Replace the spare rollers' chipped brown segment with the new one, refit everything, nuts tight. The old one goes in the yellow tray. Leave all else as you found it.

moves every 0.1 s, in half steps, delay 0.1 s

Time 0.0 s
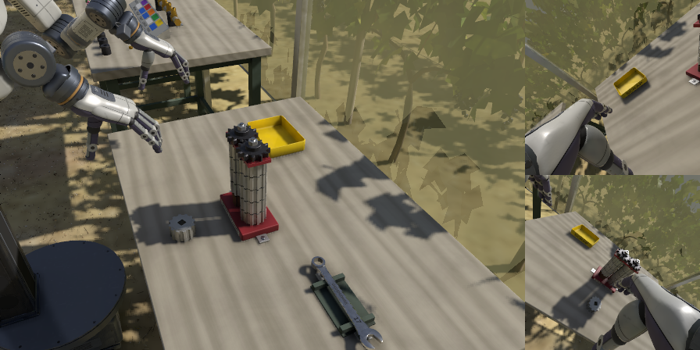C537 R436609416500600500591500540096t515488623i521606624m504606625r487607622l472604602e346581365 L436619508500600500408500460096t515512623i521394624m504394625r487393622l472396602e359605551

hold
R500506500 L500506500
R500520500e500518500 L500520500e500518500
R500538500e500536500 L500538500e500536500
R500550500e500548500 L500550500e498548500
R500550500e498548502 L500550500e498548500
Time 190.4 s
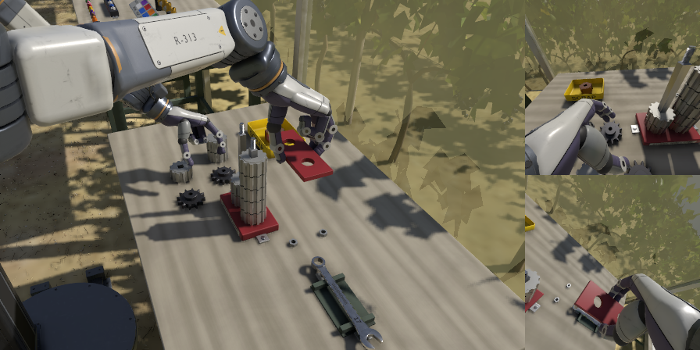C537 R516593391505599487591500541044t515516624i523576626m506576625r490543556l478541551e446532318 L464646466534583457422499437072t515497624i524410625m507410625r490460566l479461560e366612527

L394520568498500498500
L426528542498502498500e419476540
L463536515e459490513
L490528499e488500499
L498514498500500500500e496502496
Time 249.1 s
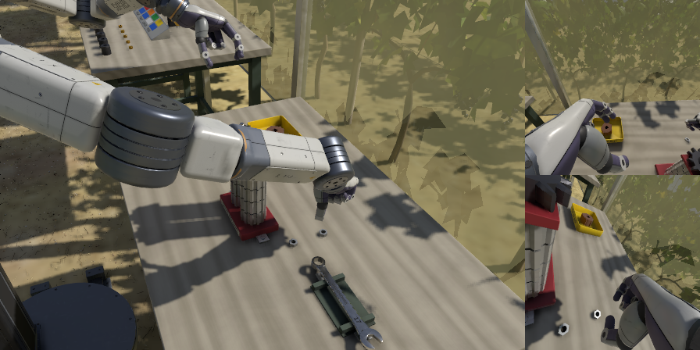C537 R536652419500600500537500593016t517525606i517569607m506544574r490540566l479539560e467569360 L478595493536582456422500437069t515495624i524411626m506411625r490460566l479461559e381584549

R504540500
R502516500500500500500
hold
hold
R500516502500506500500e501502508
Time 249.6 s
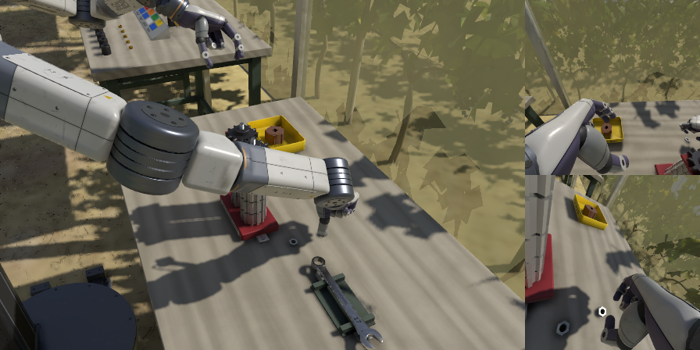C537 R537659419500600500536500593016t517525606i517569607m506544574r490540566l479539560e467573364 L478595493536582456422500437069t515495624i524411626m506411625r490460566l479461559e381584549

R502534502500512500500
R502542504498512500500
R500538502
R500528502
R500524500500502500500
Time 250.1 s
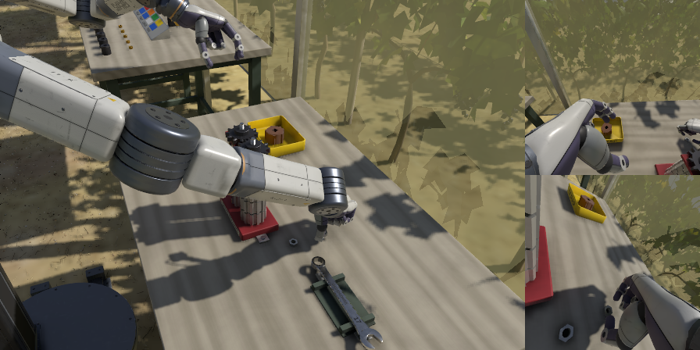C537 R537666420500600499542501591016t517525606i517569607m506544574r490540566l479539560e466577367 L478595493536582456422500437069t515495624i524411626m506411625r490460566l479461559e380584549

R500514500
hold
R500502500
Rt501505500i501495500
hold
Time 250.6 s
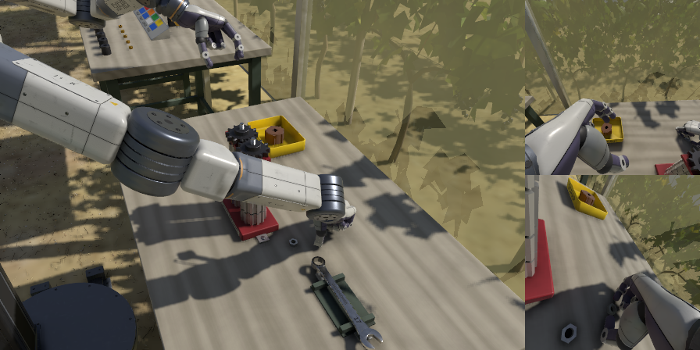C537 R537669420500600499543501591015t517525606i517569607m506544574r490540566l479539560e465579370 L478595493536582456422500437069t515495624i524411626m506411625r490460566l479461559e380584549

hold
Ri500496500
Ri500496500
Rt500501500i500496500
Rt500503500i501495500
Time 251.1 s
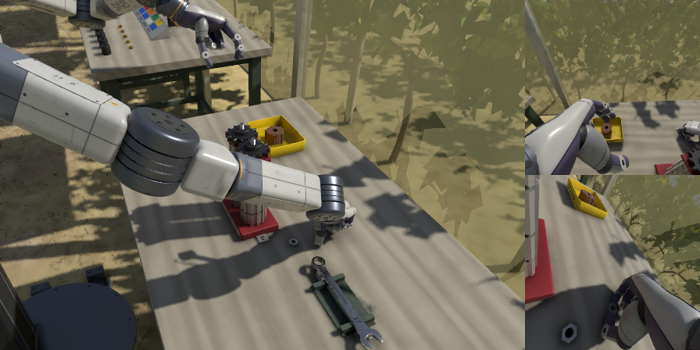C537 R537669420500600499542501591007t518531606i518562607m506544574r490540566l479539560e465579370 L478595493536582456422500437069t515495624i524411626m506411625r490460566l479461559e380584549

Rt500504500i500498500
Rt500501499i500498499r500500499
Rt500504497i500496497m500500497r500500497l500500498
Rt501506497i502493496
R500500500m500500497r500500497l501500497
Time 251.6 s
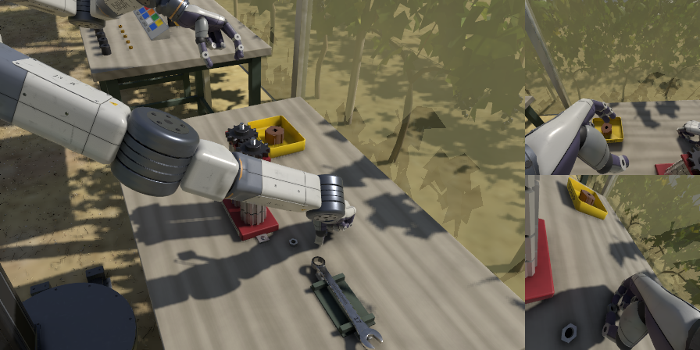C537 R537669420500600499542501591005t518532606i518560608m506544574r490540565l479539559e465579370 L478595493536582456422500437069t515495624i524411626m506411625r490460566l479461559e380584549

Rt500507497i501492496m500500497r500500497
Rt500507497m500500497r500500497l501501497
Rm500500497r500500497
Rm500500497r500500497l500500498
R500486500500498500500m500500497l500500498
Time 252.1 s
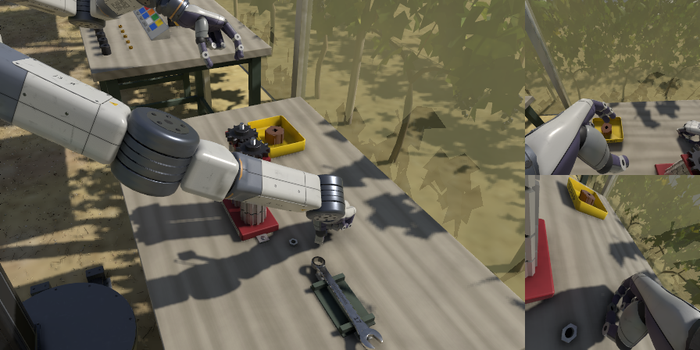C537 R537669420500600499542501591004t518532606i518560608m506544568r490540561l479540555e465579370 L478595493536582456422500437069t515495624i524411626m506411625r490460566l479461559e380584549

R498464500m500500497r500501497l500500498
R492430505500482500500
R477400512500456500500m500501498l500501498e513440459
R465380517500432500500e516434471
R458372519500422500500i502491496m500501498r499501499e517436485
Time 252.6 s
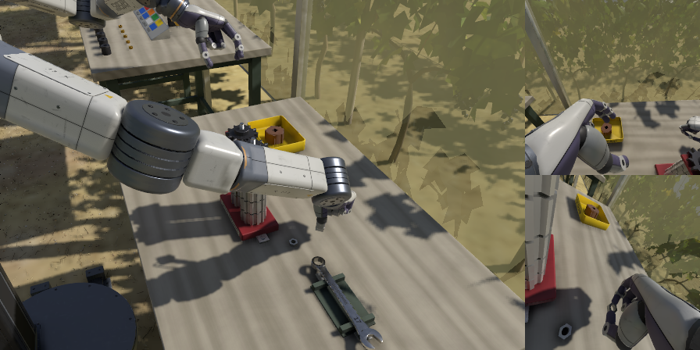C537 R535657421500600499530501595004t518532606i518560608m506544564r491541557l479540552e467572363 L478595492536582456422500437069t515495624i524411626m506411625r490460566l479461559e380584549

R458370521502418502500e516440503
R458368523502416502500
R456368523500416502500r500502499l500501500
R456366523500414502500
R452370524500412502500e518440552
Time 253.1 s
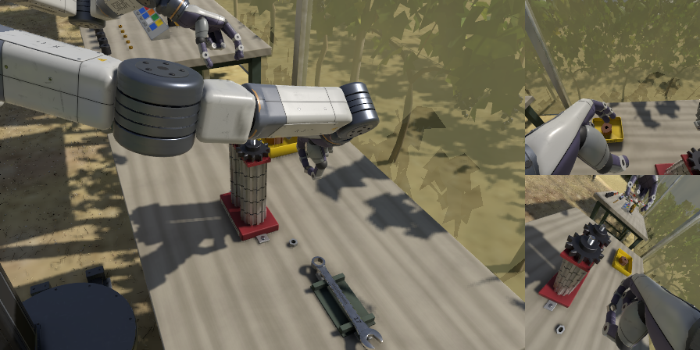C537 R525625426501600500463500593005t518532606i519560608m506545563r490542556l478541551e471557363 L478595493536582456422500437069t515495624i524411626m506411625r490460566l479461559e380584549

R448374528500410502500e512438555
R431400535498404502500e510448557
R410438547498394502500e508464557
R393488554498394502500e504486554
R391526556500404502500
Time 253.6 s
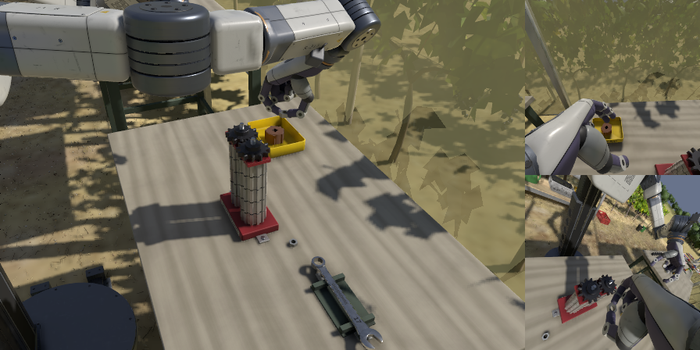C537 R510599433501600500408501539005t518532606i519560608m506545563r490543556l478542551e474544374 L478595493536582456422500437069t515495624i524411626m506411625r490460566l479461559e380584549

R408550545500426502500
R439554529500454502500
R471540514500478502500
hold
hold
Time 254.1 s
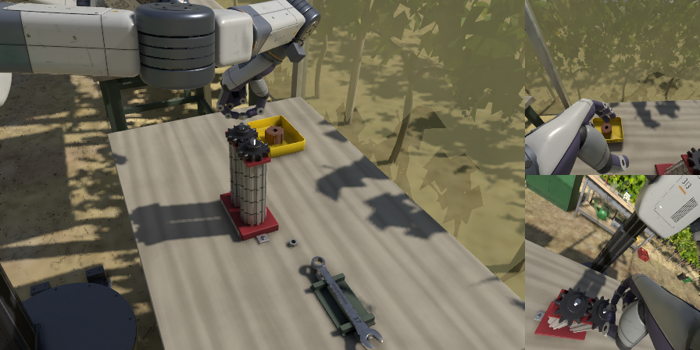C537 R490609442500600500401500484005t518532606i519560608m506545563r490543556l478542551e474548383 L478595493536582456422500437069t515495624i524411626m506411625r490460566l479461559e381584549

R500500500
R500500500
hold
R500506500
R500512502500502500500
R500514502
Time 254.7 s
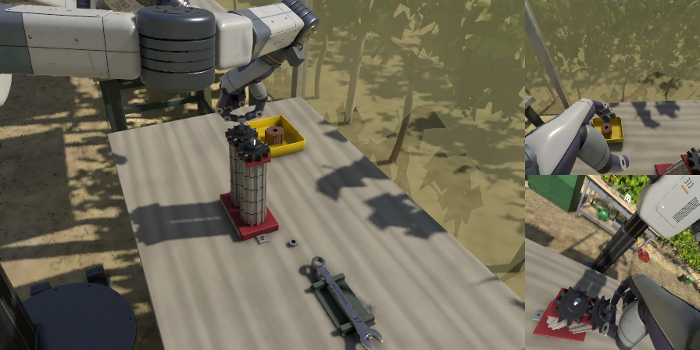C537 R490610442500600500401500484005t518532606i519560608m506545563r490543556l478542551e474548383 L478595493536582456422500437069t515495624i524411626m506411625r490460566l479461559e381584549

R500512502
R500512500
R500510500
R500506500
hold
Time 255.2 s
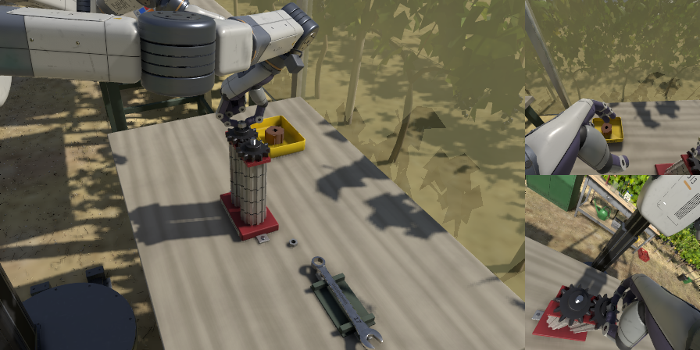C537 R490613443500600500401500485005t518533606i519560608m506545563r490543556l478542551e474550383 L478595493536582456422500437069t515495624i524411626m506411625r490460566l479461559e381584549

hold
R502502500500546500500e499498464
R502502500500592500500
R504502498500618500500e490500395
R504502498500620500500
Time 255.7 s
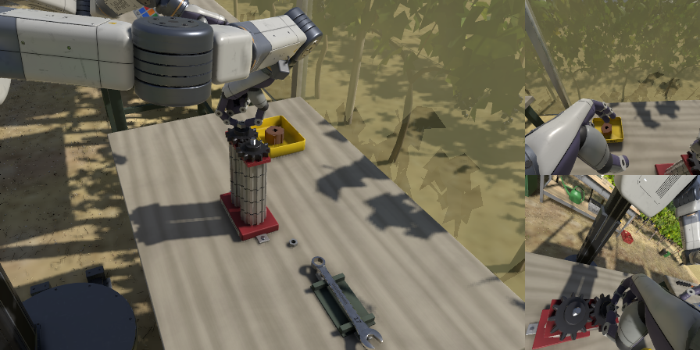C537 R491613443501600500403501524005t518533606i519560608m506545563r490543556l478542551e474550376 L478595493536582456422500437069t515495624i524411626m506411625r490460566l479461559e380584549

R504502498500622500500e475492384
R502502498502622500500
R502502496502612500500e471478409
R502502496502600500500e477460434
R500502498500590500500
